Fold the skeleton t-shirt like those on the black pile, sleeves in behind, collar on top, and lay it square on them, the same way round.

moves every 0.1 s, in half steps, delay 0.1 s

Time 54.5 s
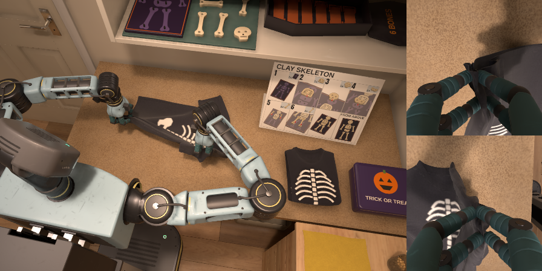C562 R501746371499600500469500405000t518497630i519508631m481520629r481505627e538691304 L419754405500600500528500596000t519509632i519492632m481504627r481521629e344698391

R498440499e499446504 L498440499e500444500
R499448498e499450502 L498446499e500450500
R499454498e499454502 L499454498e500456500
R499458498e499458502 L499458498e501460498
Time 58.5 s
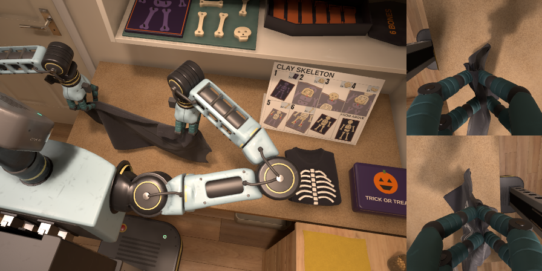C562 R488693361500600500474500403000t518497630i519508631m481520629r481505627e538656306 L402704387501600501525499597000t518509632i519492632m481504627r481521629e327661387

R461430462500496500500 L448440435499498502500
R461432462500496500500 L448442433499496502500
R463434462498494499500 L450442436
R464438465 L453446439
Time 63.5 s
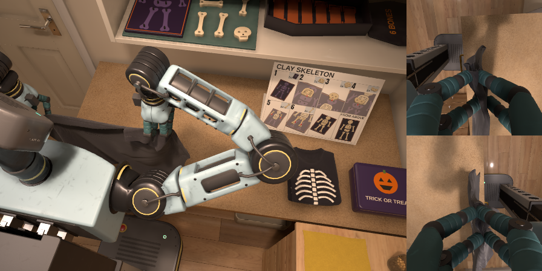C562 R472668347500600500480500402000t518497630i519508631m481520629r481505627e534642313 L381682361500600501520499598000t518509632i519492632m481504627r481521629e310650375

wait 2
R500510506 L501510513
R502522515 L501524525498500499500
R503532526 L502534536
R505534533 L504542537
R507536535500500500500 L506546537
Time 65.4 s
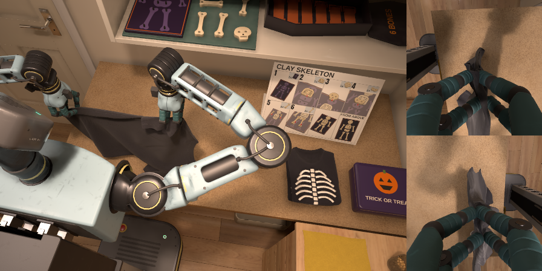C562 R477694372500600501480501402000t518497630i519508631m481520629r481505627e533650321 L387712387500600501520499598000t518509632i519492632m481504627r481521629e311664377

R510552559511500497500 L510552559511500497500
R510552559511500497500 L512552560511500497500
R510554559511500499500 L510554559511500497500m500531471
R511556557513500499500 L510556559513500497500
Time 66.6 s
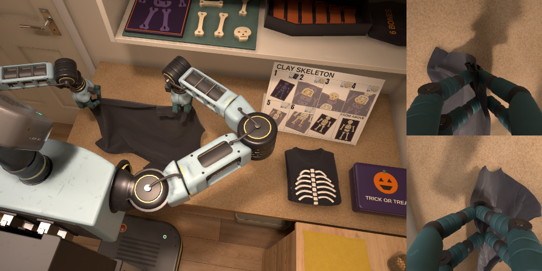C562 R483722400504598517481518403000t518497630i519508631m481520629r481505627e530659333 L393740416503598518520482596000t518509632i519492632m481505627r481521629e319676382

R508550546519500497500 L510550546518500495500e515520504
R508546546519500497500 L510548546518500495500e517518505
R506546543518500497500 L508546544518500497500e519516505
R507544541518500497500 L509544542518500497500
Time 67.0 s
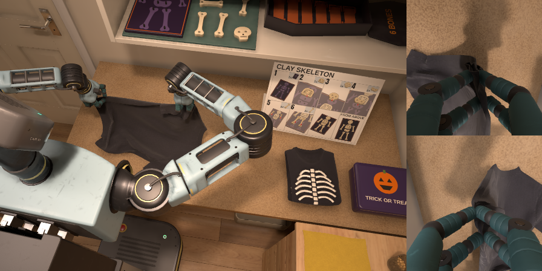C562 R484730409506596527481527406000t518497630i519508631m481520629r481505627e528661336 L394748424506596526519473594000t518509632i519492632m481505627r481521629e321679382

R508542540515500498500 L508540540518500497500
R506538537515500498500 L508538538516500496500
R507536533515500498500 L507536533514500496500
R506534531513500497500 L507534533513500497500
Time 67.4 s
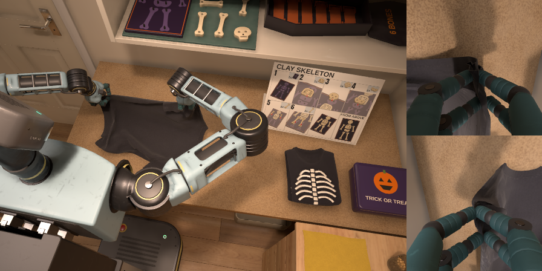C562 R486738416507594535482535408000t518497630i519508631m481520629r481505627e527664338 L396756431507594535519465592000t518509632i519493632m481505627r481521629e324682383

R504530528511500499500 L506530529511500497500
R503520519509500498500 L505520520509500498500
L502510509
hold
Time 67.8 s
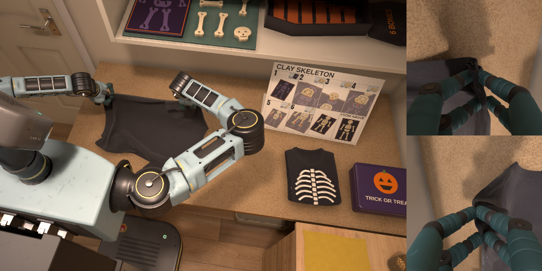C562 R487743421508591540482541410000t518497630i519508631m481520629r481505627e525667340 L397761437508591540518459589000t518509632i519493632m481505627r481521629e327685383

hold
hold
hold
hold
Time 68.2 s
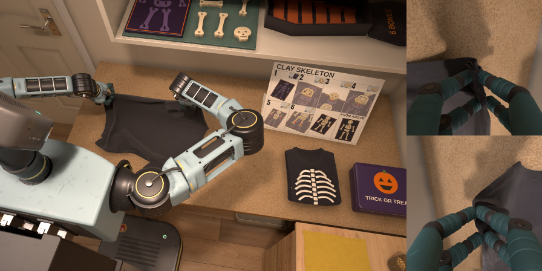C562 R487743421508591541482542411000t518497630i519508631m481520629r481505627e525667340 L397762437508591541518458589000t518509632i519493632m481505627r481521629e327685383

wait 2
R501504504 L501504504
R503510511 L501512511502498499500
R503518518502502501500 L503518518504500499500
R505522520506502500500 L504522522507500498500
R504526522509500498500 L504526524509500498500
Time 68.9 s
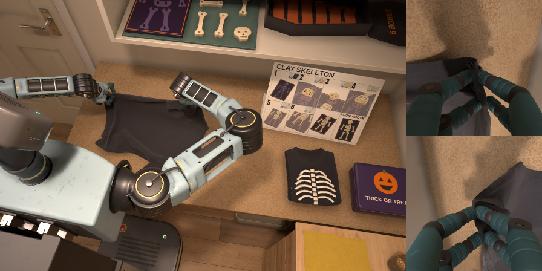C562 R487745423508591541482542411000t518497630i519508631m481520629r481505627e524668341 L397763439509590542518457589000t518509632i519493632m481505627r481521629e328686383

R506528523511500497500 L506528524511500499500
R506530524511500497500 L503530526511500499500
R505532526511500497500 L504532528511500497500
R504536528511500499500 L506534531511500497500
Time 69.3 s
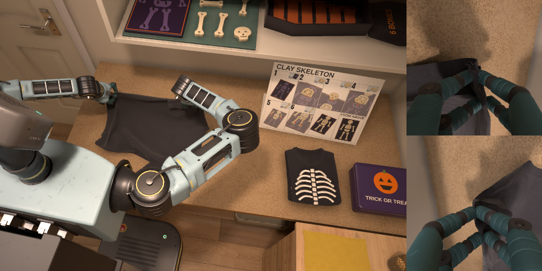C562 R488750427510588546482547413000t518497630i519508631m481520629r481505627e522671343 L398768443509588546518453587000t518509632i519493632m481505627r481521630e331689383

R506538529513500499500 L505538533511500497500
R506542531513500497500 L507538533513500497500
R506544531513500497500 L505538533513500497500
R504546524511500497500 L506538531513500497500
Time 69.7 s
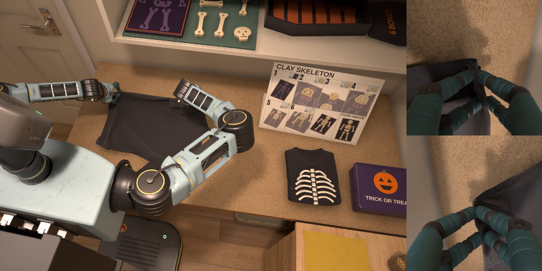C562 R489756433510585551483552417000t518497630i519508631m481520629r481505627e520675345 L400774449511585551517448584000t518509632i519493632m481505627r481521630e336693383

R502546515511500499500 L504534530511500497500
R498548499509500498500 L503530526509500498500
R496548486 L500524521
R493548473504500499500e495522496 L501518513504500499500
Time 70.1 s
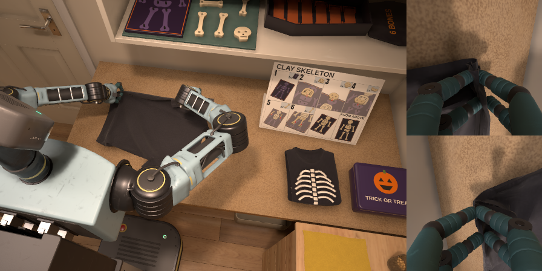C562 R490765436511582556483557420000t518497630i519508631m481520629r481505627e516682347 L401780455512582556516442580000t518509632i519493632m481505627r481521630e342697382

R489546464 L497514503
R488544455 L497510497
R489542449 L495508495
R489540449 L498506493
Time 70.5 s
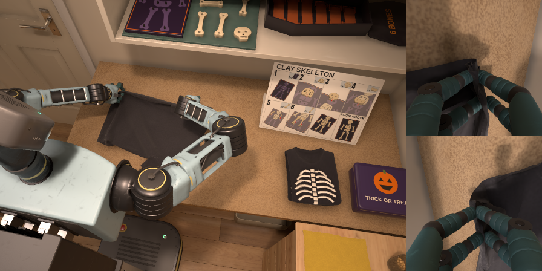C562 R489772431512581558483559421000t518497630i519508631m481520629r481505627e517684346 L401783456512581557516441579000t518509632i519493632m481505627r481521630e343698382

R491536452 L498504491
R490532456 L498504491
R489530457 L498504491e503496503
R490526462 L498502491e503496503
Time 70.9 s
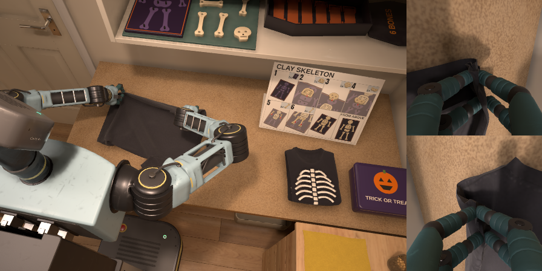C562 R487778424512581558483559421000t518497630i519508631m481520629r481505627e518688343 L400784455512581558516441579000t518509632i519493632m481505627r481521630e343699382

R492524462 L499500489
R493520467 L498500491
R494518471 L498500491
R495510480
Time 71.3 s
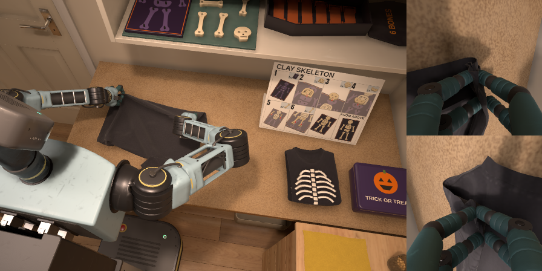C562 R486782418512581558483559421000t518497630i519508631m481520629r481505627e519691340 L400784454512581558516441579000t518509632i519493632m481505627r481521630e343698382

hold
hold
hold
hold
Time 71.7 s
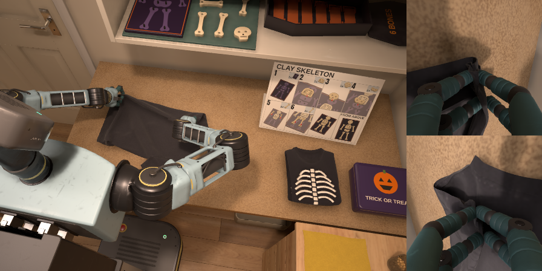C562 R485784416512581558483559421000t518497630i519508631m481520629r481505627e519692339 L400785453512581558516441579000t518509632i519493632m481505627r481521630e343699382

hold
R496498491498500499500 L500498494
R495500482496498499500 L498498491
R493500473494498500500 L499498487
R492500469494498500500e504492499 L500498485
R491500466494500500500 L502498486
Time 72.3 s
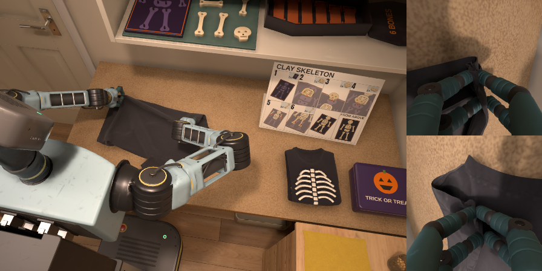C562 R484784413511582556484557419000t518497630i519508631m481520629r481505627e519691339 L400785452512581558516441579000t518509632i519493632m481505627r481521630e342699382

R489500466494500500500 L501500488
R491502473496500501500 L503500490
R493500479
R497500487
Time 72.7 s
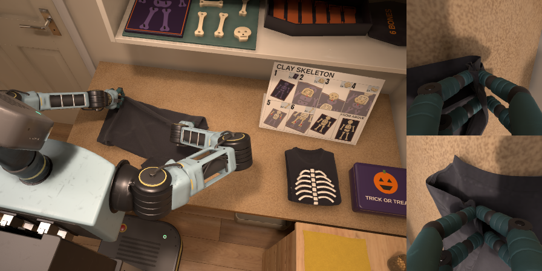C562 R483784408511584553484554418000t518497630i519508631m481520629r481505627e520690338 L401785451512581558516441579000t518509632i519493632m481505627r481521630e341699381

hold
hold
L499498498
hold
L499498498
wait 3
Rt501527481i500460467m500465480r500528474 Lt500469479i500542465m500530472
Rt501514490i500473481m500475489r500514487 L499498498500498500500t500482488i500528480m500516487r500473488
Rt501489499i500502496m500496499r500486501 Lt500505497i500499496m500486501r500494498
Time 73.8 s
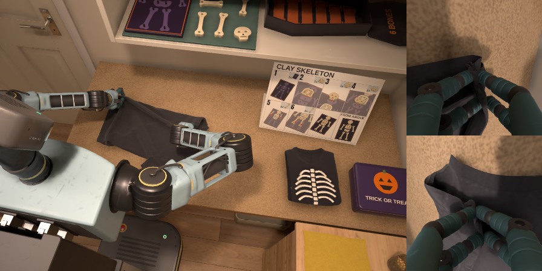C562 R483784407511584553484554418000t518497630i519508631m481520629r481505627e521690337 L401785450512581558516441579000t518509632i519493632m481505627r481521630e341699381

Rt501474501i500522500m500510502r500466504 Lt500521499i500478499m500466504r500508501
Rt500474502i500525501m500515503r500464505 Lt500523501i500473501m500463504r500512502
R499496498t500480501r500473503 Li500476501m500471502
R499494498502502501500t500493500i500510501m500507501r500488501 L500496494t500506500i500489500m500488500
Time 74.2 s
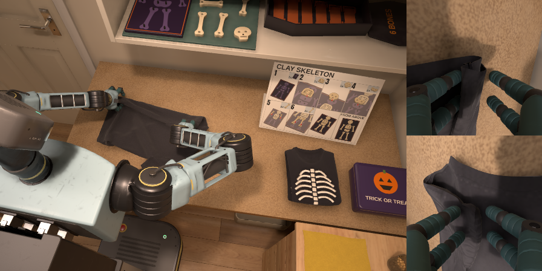C562 R483784407511584553484554418037t519473631i519525631m481526631r481475631e521690337 L401784450512581558516441579037t518529631i519476631m481476631r481527631e341699381

R498492493500502500500i500505500m500505500r500497500 L497496487i500492500m500492500r500502500
R497488489i500504500m500504500 L495494480t500499500i500492501m500493501
R496480486496500501500i500504500m500504500 L493490473i500492501m500493501
R495470482494500500500i500502500m500501500 L491486464m500494501
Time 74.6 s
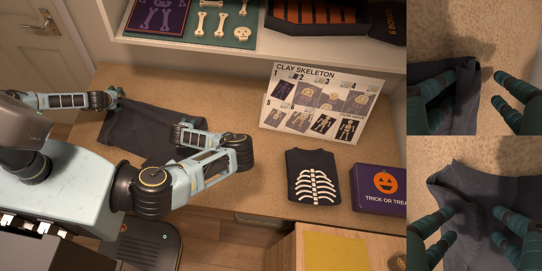C562 R483783406511584553483554418047t519469631i519532631m481532631r481468631e522690336 L401783448511581558516441579046t518531631i519469631m481469631r481531631e339698381

R496462478489500501500i500499500 L492482456496500501500i500494501m500495501
R493454473485500502500i500499500m500499500 L490472447491500502500m500498501
R486448467480500505500 L489462445484500504500i500502500m500502500
R481446464474500505500e513456506 L483452441480500505500i500504500m500503500
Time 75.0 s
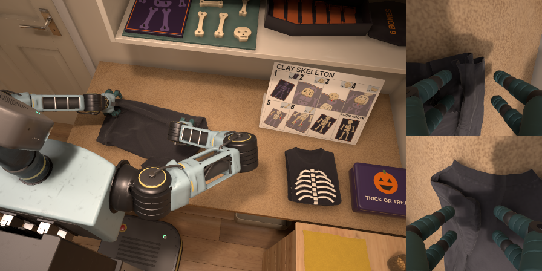C562 R482777403510587548482549415047t519469631i519532631m481532631r481468631e524687335 L399780442511582556516443581051t518531631i519464631m481465632r481531631e335697380

R475448458469500506500 L480444438474502505500
R470454452465500507500 L476442437469500506500i500503500m500502500
R467458449463500506500 L476442437465500507500e465454505
R467466449465498507500 L478448440465500507500
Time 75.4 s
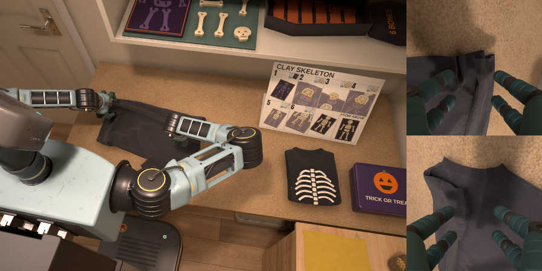C562 R478769396507594533481533408047t519469631i519532631m481532631r481468631e526680336 L396772432509590543517456588047t518531631i519468631m481468631r481531631e328692381

R467474453467498507500 L478454446467502505500
R474484459474498505500 L481466455474502505500
R480488469480500505500 L484476467480500505500
R487494480 L491486479487500503500
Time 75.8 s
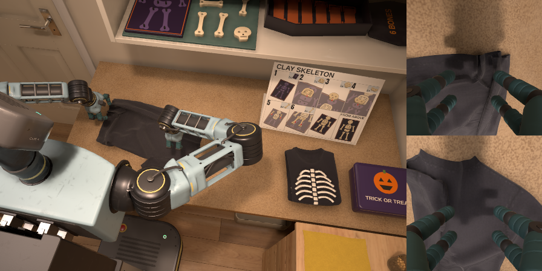C562 R473765388503599516480516403047t519469631i519532631m481532631r481468631e526677337 L392765423506596528519471594046t518531631i519469631m481468631r481531631e323686381

hold
hold
R499498498498500499500
hold
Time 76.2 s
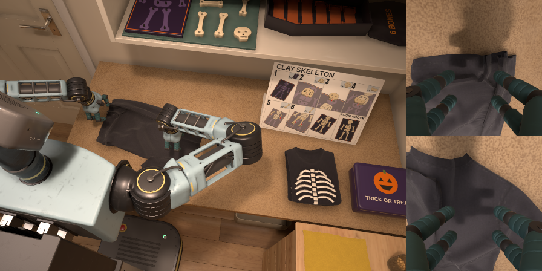C562 R472765387502599512480513403047t519469631i519532631m481532631r481468631e525677338 L392764422505597524519476595046t518531631i519469631m481468631r481531631e322685381

hold
hold
R492502485498502499500t500502500i500496500m500496500r500504500 L494500490498502501500t500497499i500504499m500505499r500496499
R483504472498502501500t500506499i500491499m500491499r500509499 L489502480493502502500t500491498i500515497m500515497r500486497
R473510457496504501500t500502500i500497500m500496500r500504500 L484506468489504503500t500496500i500506499m500506499r500494500
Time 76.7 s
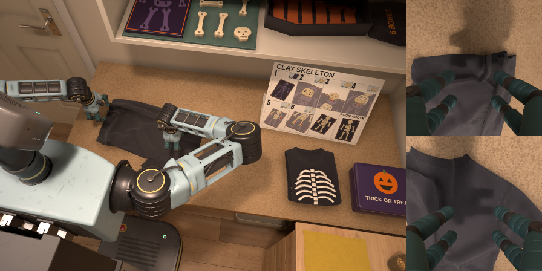C562 R471765386503599512480512403046t519469631i519531631m481531631r481469631e525677338 L392764421505597523519476595045t518531631i519469631m481469631r481530631e322685381

R467514447493506502500t500499500i500502500m500502500r500498500 L480512461484504504500t500490498i500515496m500515496r500485497
R463520440491506502500 L479518457482506503500t500503501i500494501m500494501r500506501
R462526435491506502500 L478524454482508505500
R462534435491506502500e487520511 L476532454482508505500m500491502r500509502
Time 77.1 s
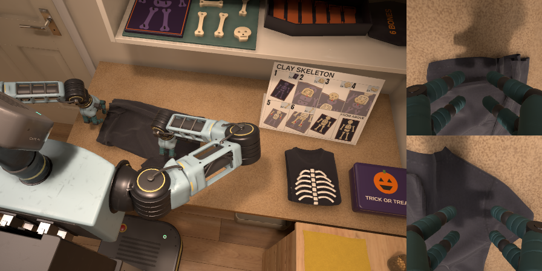C562 R466767379502600508477509403042t519470631i519529631m481529631r481471631e524680338 L389766416503599516522484596025t518522630i519481629m481481629r481519629e320685380

R462540437491506504500e482526512 L478536454482506505500
R466544445491506504500 L478540459484506504500
R470546452 L483542464487504503500
R476546460496504501500 L485542471489504501500
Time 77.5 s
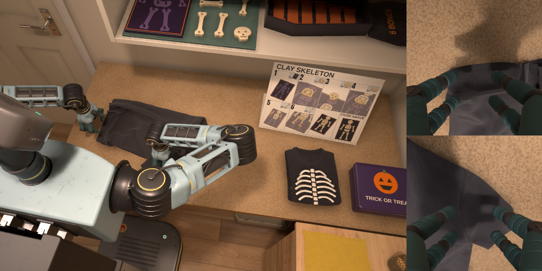C562 R460773369501600503474503404044t519470631i519530631m481530631r481470631e522684340 L385772409501600506526494596040t518528631i519472631m481473631r481528631e319687378

R482544468496504501500 L489538478491504502500
R488540478 L492534483
R492532485 L495528488
R496522491 L497518495
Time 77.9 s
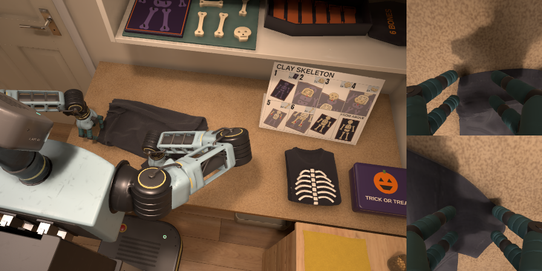C562 R457781363501600501472501404044t519470631i519530631m481530631r481470631e519689340 L383778405500600501528499596040t518528631i519472631m481472631r481528631e319689377

L499510496
hold
hold
hold
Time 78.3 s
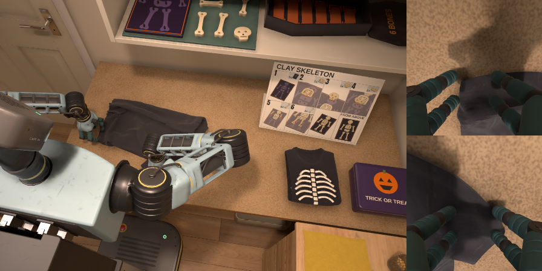C562 R456783363500600500472500404044t519470631i519530631m481530631r481470631e518690340 L383781404500600500528500596040t518528631i519472631m481472631r481528631e320690377

hold
hold
R500498500
L502498499
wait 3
R502504501 L501506498
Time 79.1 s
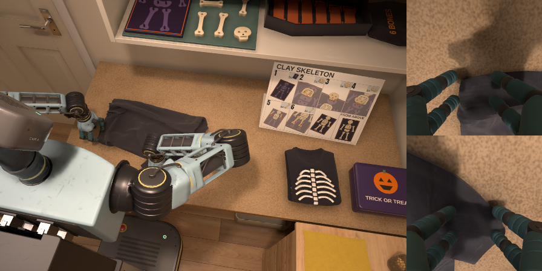C562 R456783363500600500471500404044t519470631i519530631m481530631r481470631e518690340 L383781404500600500528500596040t518528631i519472631m481472631r481528631e320691377

R505508504 L501514498
R506512508 L502522499
R508514508 L502524501
R506514508 L504524501498500499500
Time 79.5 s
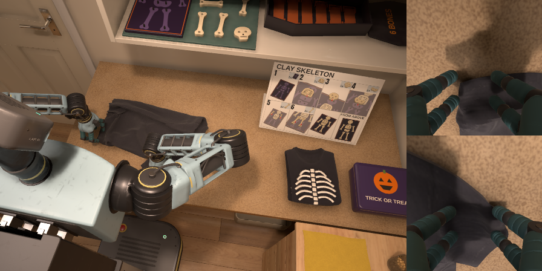C562 R457785364500600500472500404044t519470631i519530631m481530631r481470631e518691340 L383783404500600500529500596040t518528631i519472631m481472631r481528631e321691377

R506514508 L502522501
R503508505499500502500 L502514499
L501508498
hold
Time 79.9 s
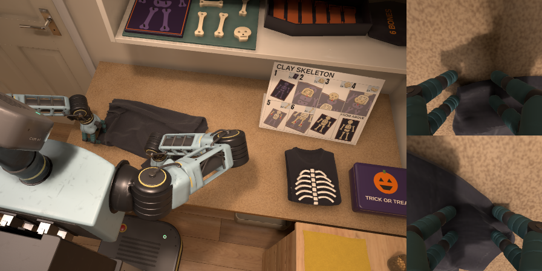C562 R458787365500600500472500404044t519470631i519530631m481530631r481470631e518691341 L384787405500600499528501596040t518528631i519472631m481472631r481528631e323693377

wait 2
R501500498 Lm500499500
R501502498 L501500498
L501502498
R501502498 L501504498
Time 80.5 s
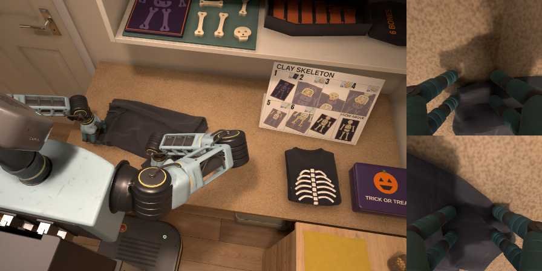C562 R458787365500600500472500404044t519470631i519530631m481530631r481470631e518691340 L384787404500600499528501596040t518528631i519472631m481472631r481528631e323694377

R501504498 L501506498
R501504498
R501504498 L499506498
R501504498
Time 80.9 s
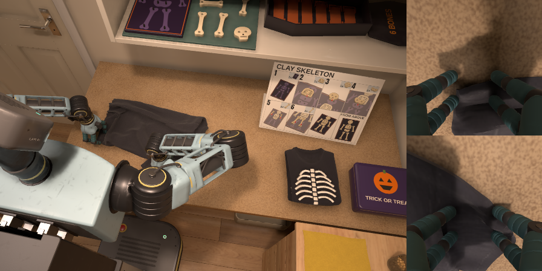C562 R458788365500600500472500404044t519470631i519530631m481530631r481470631e518692340 L384788405500600500528500596040t518528631i519472631m481472631r481528631e323694377

L499504498r500501500
R501504498
L499504498499500502500
hold
Lr500501501
hold
Rt500500501
Rt500505500i500495500m500495500r500505500 Lt500495500i500504500m500505500r500496501
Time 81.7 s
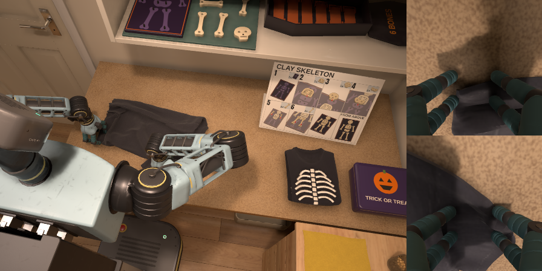C562 R458788365499600500472500404044t519470631i519530631m481530631r481470631e518692340 L384788404500600500528500596040t518528631i519472631m481472631r481528631e323694377

hold
Rt500505500 Li500504500r500496500
Rt500505500i500496500m500495500r500505500 L499504498t500496500i500504500m500505500r500495500
Rt500505500i500496500r500505500 Lt500496500i500504500m500505500
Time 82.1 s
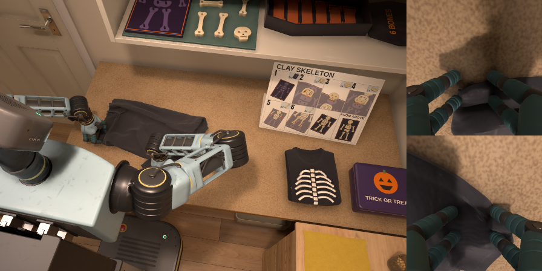C562 R458788366500600500472500404038t519472631i519526631m481527631r481473631e518692341 L384788405501600500528500596031t518523631i519476631m481476631r481527631e323694377

Rt500500499i500495500m500495500r500505500 Lt500496500i500504500
Rt500499500m500495500r500505500 Lt500496500i500504500m500505500r500495500
Ri500496500r500505500 Lt500496500i500504500m500505500
Ri500495500m500495500r500501500 Lt500496500i500504500m500505500
